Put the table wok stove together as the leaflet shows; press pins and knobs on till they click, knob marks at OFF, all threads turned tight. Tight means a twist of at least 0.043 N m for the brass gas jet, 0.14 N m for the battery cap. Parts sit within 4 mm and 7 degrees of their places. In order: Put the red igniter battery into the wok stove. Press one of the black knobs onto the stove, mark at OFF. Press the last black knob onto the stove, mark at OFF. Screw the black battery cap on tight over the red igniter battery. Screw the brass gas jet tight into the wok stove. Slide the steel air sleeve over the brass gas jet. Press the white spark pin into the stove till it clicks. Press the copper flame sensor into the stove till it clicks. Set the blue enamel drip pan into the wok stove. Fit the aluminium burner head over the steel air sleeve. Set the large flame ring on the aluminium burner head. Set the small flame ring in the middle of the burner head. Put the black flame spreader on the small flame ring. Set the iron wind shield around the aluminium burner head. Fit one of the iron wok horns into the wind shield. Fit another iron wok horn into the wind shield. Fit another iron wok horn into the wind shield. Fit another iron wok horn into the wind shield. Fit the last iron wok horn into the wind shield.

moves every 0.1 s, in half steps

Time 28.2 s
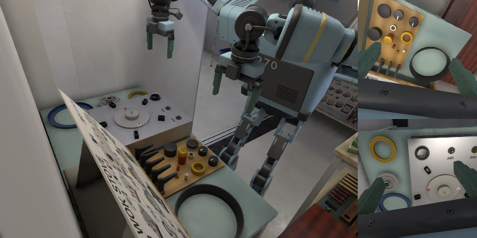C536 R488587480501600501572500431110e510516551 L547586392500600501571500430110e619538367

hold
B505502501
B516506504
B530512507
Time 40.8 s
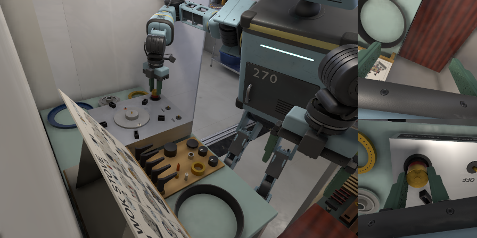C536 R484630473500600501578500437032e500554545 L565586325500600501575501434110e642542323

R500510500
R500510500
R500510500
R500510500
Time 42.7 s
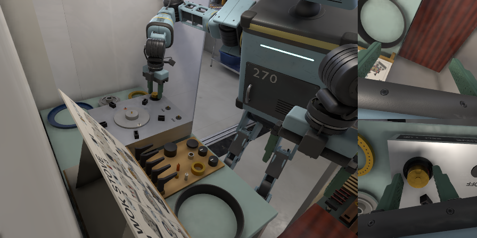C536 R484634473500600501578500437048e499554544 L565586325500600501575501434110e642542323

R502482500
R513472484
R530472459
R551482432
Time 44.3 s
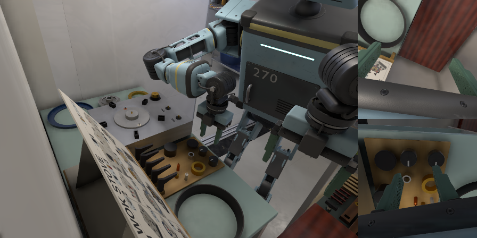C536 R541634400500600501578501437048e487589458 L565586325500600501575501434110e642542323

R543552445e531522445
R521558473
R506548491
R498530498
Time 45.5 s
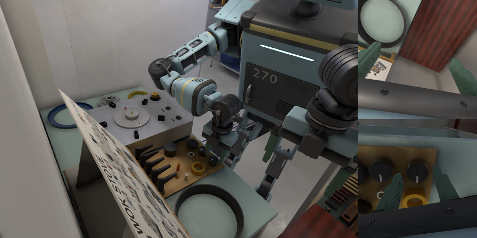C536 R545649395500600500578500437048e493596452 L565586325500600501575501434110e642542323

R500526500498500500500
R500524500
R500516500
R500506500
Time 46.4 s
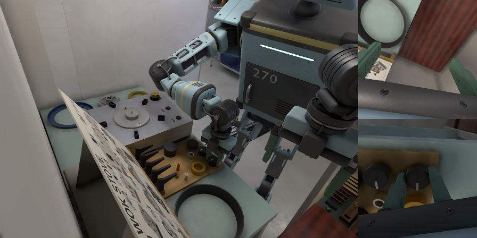C536 R545654395501600500578499437034e494599453 L565586325500600501575501434110e642542323

hold
R500484502
R497456504
R481436523
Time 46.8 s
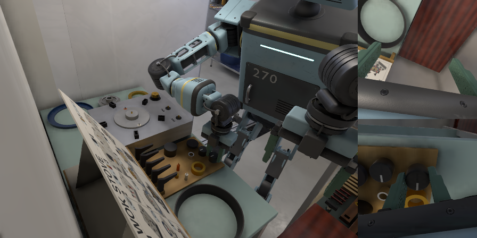C536 R544648396501600499578499437034e493597453 L565586325500600501575501434110e642542323

R459434555e458458551
R438442580e449454586
R429454595e453458609
R426462600502498498500
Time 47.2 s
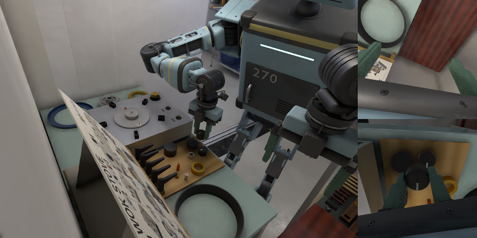C536 R531636413501600499578499437034e483588470 L565586325500600501575501434110e642542323

R424464600
R425464598
R424464600
R424466600502500500500
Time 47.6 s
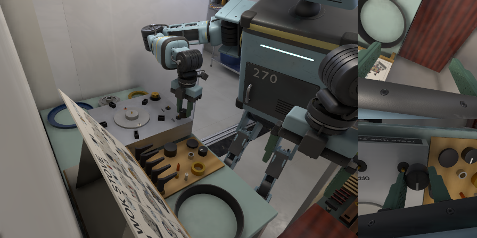C536 R514628435501600499578499438034e479577501 L565586325500600501575501434110e642542323

R427468598
R435480587
R449502568
R468520543502500502500
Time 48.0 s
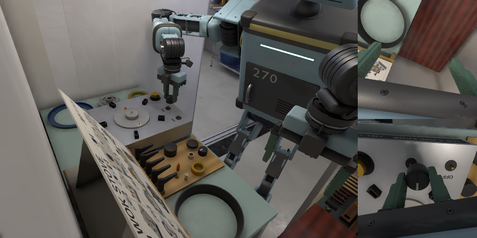C536 R501625452501600500578499438034e487566526 L565586325500600501575501434110e642542323

R485530517
R496528501
hold
hold
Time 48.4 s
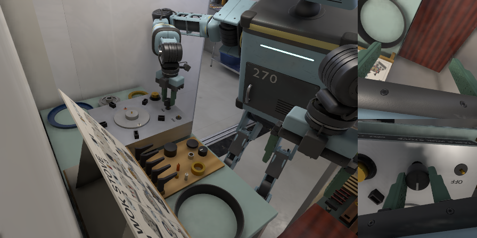C536 R500630453500600501578500438034e488566528 L565586325500600501575501434110e642542323

hold
R500502502
R500504502
R502508502
R502510502
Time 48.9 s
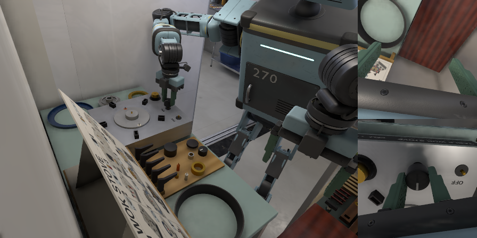C536 R500631453500600500578500438034e488566529 L565586325500600501575501434110e642542323

R500510500
R500510500
R500512500
R500512500
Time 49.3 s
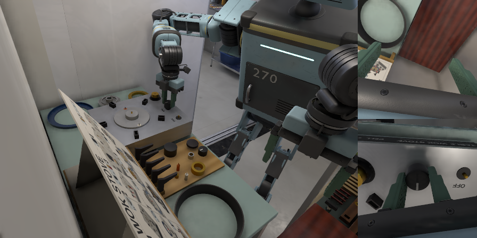C536 R500633453500600500578500438034e488567528 L565586325500600501575501434110e642542323

R500512500
R500510500
R500512500
R500516500
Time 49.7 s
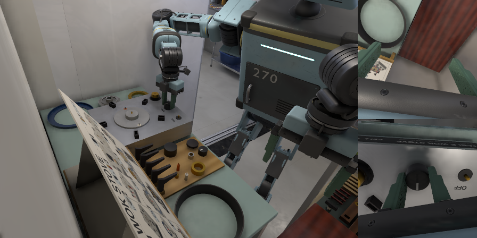C536 R500634453500600500578500438034e488567528 L566586325500600501575501434110e642542323

R500522502
R500524502
R498500500
hold
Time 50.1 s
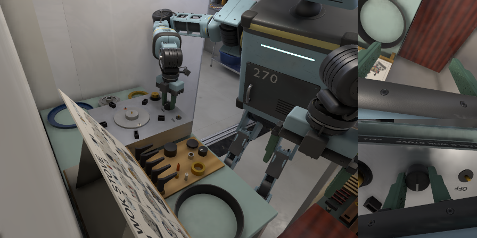C536 R500635453500600500578500438034e488567528 L566586325500600501575501434110e642542323

R500496500
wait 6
R500500500
hold
hold
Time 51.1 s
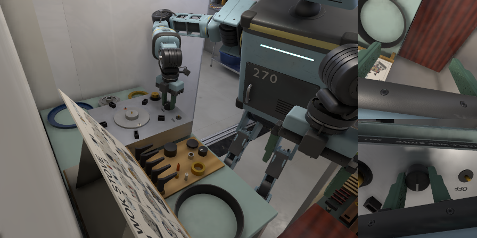C536 R500635453500600501578500438034e488567528 L565586325500600501575501434110e642542323

hold
R500500500500500500514
hold
hold
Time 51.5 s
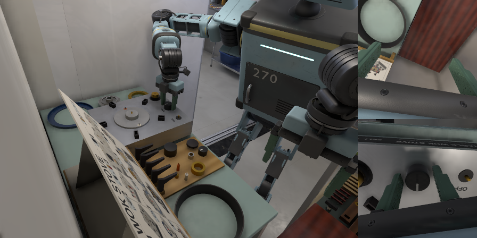C536 R500635453500600501578500438048e488567528 L565586325500600501575501434110e642542323

hold
R500494500
R500478502
R507464493
R524458472500496500500
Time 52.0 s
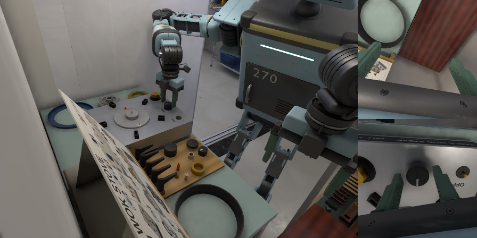C536 R501631453500600500578500438048e488567528 L565586325500600501575501434110e642542323

R543466445500484498500
R563494416500466498500
R576518396500454500500
R581528391500448500500e477564343
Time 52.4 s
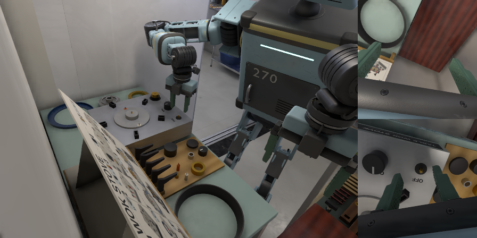C536 R513629436501600501590500457048e480578505 L565586325500600501575501434110e642542323

R581530393498448500500e495552344
R581532393498448502500e512546350
R575536402498454502500e525542366
R559544424498470500500e528534406
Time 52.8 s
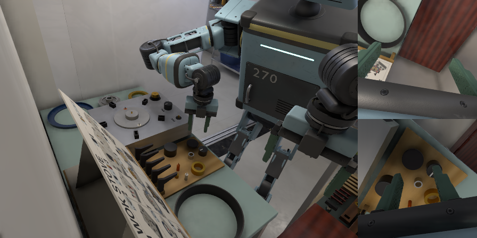C536 R531636413500600500600500494048e482588473 L565586325500600501575501434110e642542323

R537550452500484498500
R516544479
R503534496
R500516502498500500500
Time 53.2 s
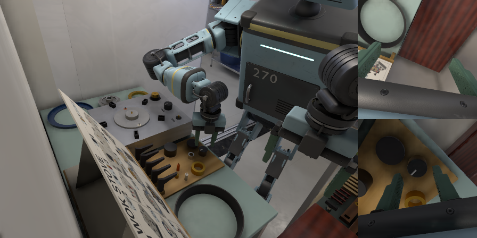C536 R536644407501600501600499501048e486593466 L565586325500600501575501434110e642542323

hold
R500500500
hold
R500504500
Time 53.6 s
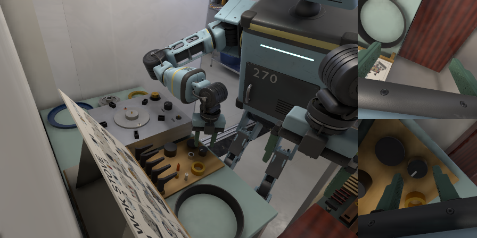C536 R536646407501600500600499502048e486593466 L565586325500600501575501434110e642542323

R500512500
R500522500
R502530500
R500530500
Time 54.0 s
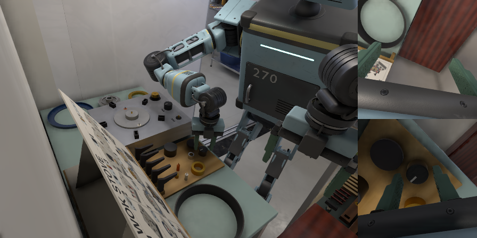C536 R536651407501600500600499501048e487595467 L565586325500600501575501434110e642542323

R500526500
R500518500
hold
R500502500
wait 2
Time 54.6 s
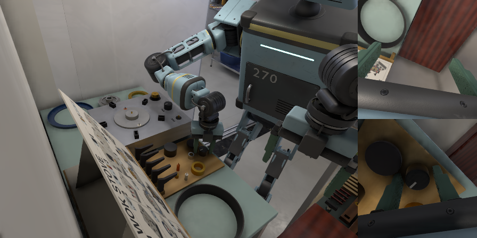C536 R536654407501600500600499501048e488597467 L565586325500600501575501434110e642542323

R500500500500500502460
R500500500500500502460
R500500500500500500460
R500500500500500500490
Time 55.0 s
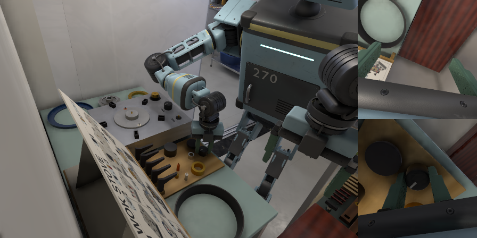C536 R536654407500600500600500501035e488597467 L565586325500600501575501434110e642542323

R500490502500500500490
R500466502500500500490
R490444510
R473432534
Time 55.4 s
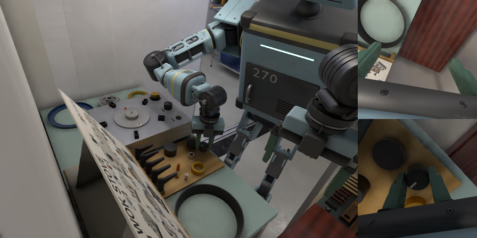C536 R535647408500600500600500501035e486594468 L565586325500600501575501434110e642542323

R455432555
R442438571
R437446578e475444603
R436452582e483442611
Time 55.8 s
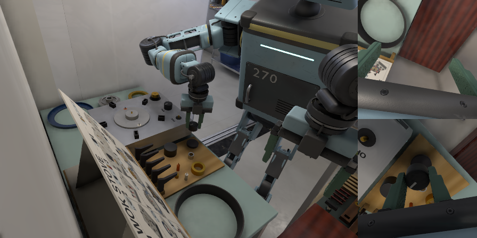C536 R523633422500600499600500501035e480584486 L565586325500600501575501434110e642542323

R439456576e496448607
R449468564e505458591
R463484544
R482512521
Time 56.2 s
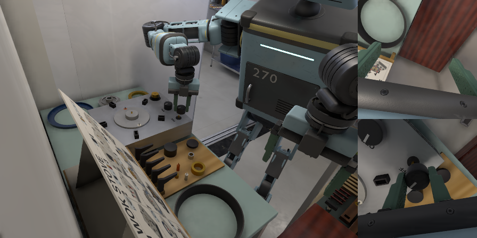C536 R512627436500600499600500502035e480574506 L565586325500600501575501434110e642542323

R495524505
R500516500
L500500500
R500500500
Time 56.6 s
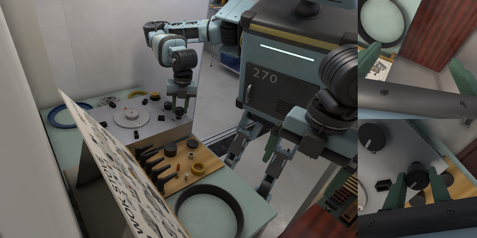C536 R512630437500600500600500502035e480575507 L565586325500600501575501434110e642542323

hold
R498502500
R498504500502502498500
R496506499
R498510500
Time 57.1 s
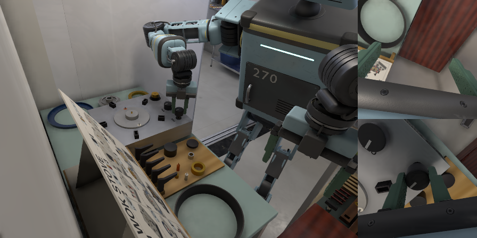C536 R511631437501600501600499501035e480576507 L565586325500600501575501434110e642542323

R500512500
R500510500
R500510500
R500512500
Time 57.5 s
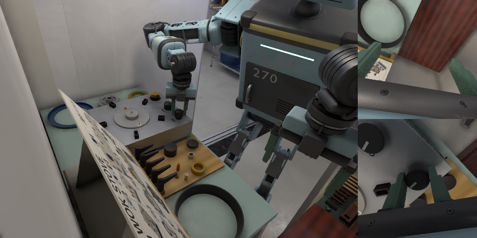C536 R511633437501600501600499501035e481576507 L565586325500600501575501434110e642542323

R500512500
R500512500
R500510500
R500514500
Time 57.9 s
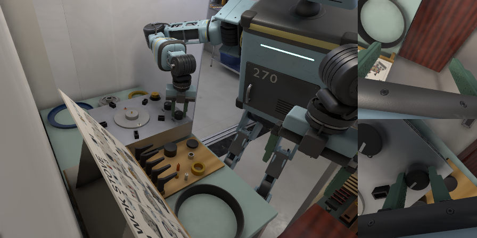C536 R511635437500600501600500501035e481577507 L565586325500600501575501434110e642542323

R500520500
R500524500
R498500500500500500500
hold
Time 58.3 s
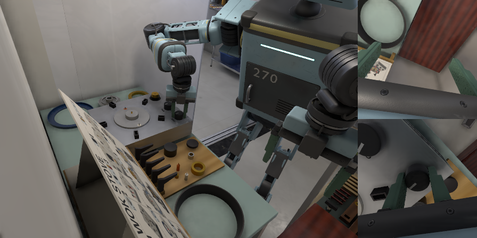C536 R511636437501600501600499501035e481578507 L565586325500600501575501434110e642542323

hold
R498496500
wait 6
R500500500
hold
hold
hold
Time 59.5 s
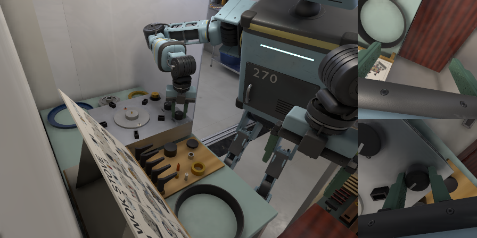C536 R511636437501600501600499501035e481578507 L565586325500600501575501434110e642542323

R500500500500500500528
hold
hold
hold
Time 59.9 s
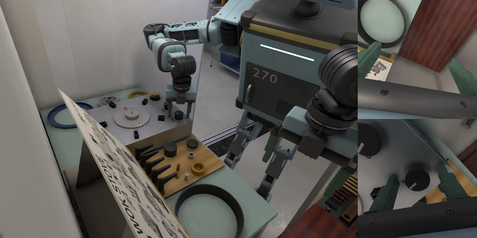C536 R511636437501600501600499501063e481578507 L565586325500600501575501434110e642542323

hold
hold
R500494500
R500478500
R497466493500498500500
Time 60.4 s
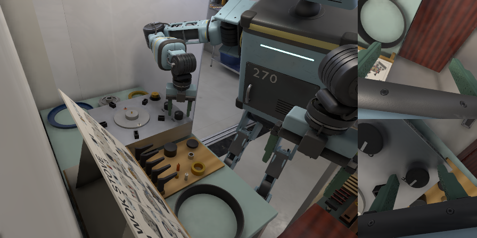C536 R511632437501600501600499501063e481577507 L565586325500600501575501434110e642542323

R494460477500494500500
R490472453500478500500
R483502428500450500500
R480528411500428500500
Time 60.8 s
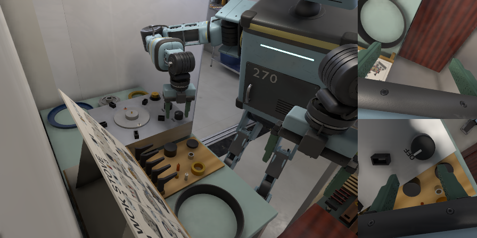C536 R509630424501600501596499528063e479578498 L565586325500600501575501434110e642542323

R479540407500420500500
R482542413500428500500e502516423
R483540426498446502500
R488536447498464502500
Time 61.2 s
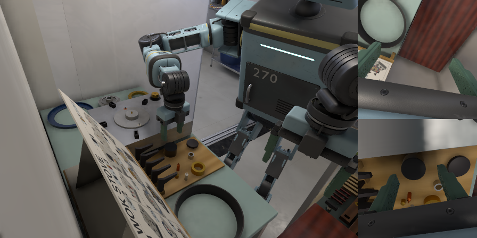C536 R505638407501600501573499569063e479582481 L565586325500600501575501434110e642542323

R495538475
R499532494
hold
R500504502
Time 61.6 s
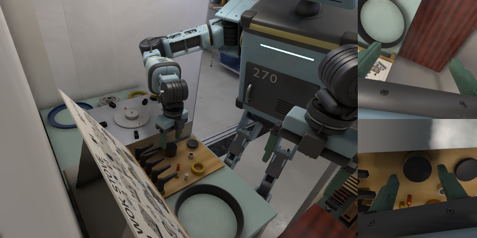C536 R505643405501600500570499571063e480585478 L565586325500600501575501434110e642542323

hold
hold
R500510500500498500500
R500520500
R500530500
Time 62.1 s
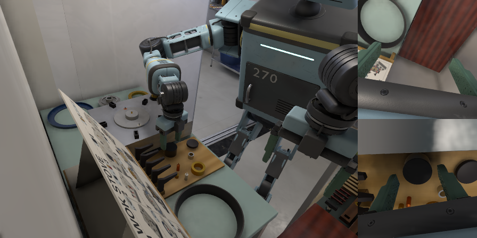C536 R505646405501600500569499572063e481585478 L565586325500600501575501434110e642542323

R500534500
R500530500
R500522498500500500500
R500514500
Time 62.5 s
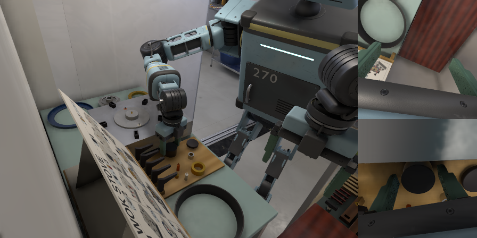C536 R505652405501600500569499572063e482588478 L565586325500600501575501434110e642542323

hold
hold
hold
R500500500500500500460
R500500500500500500460
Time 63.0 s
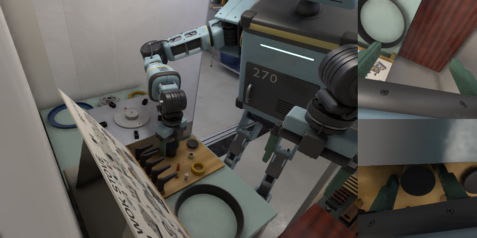C536 R505653405501600501569499572057e482589478 L565586325500600501575501434110e642542323

R500500500500500500460
R500500500500500500490
R502484500500500500490
R502454500500500500490
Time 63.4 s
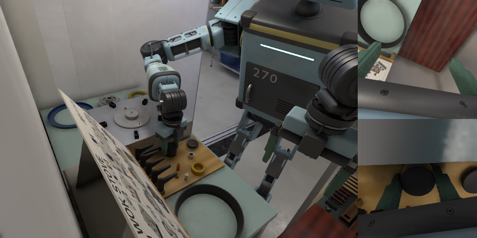C536 R505652405501600501569499572049e482588478 L565586325500600501575501434110e642542323

R499422506500494500500
R495398515500486500500
R487400538500464500500e481444535
R479424569502434500500e485446566
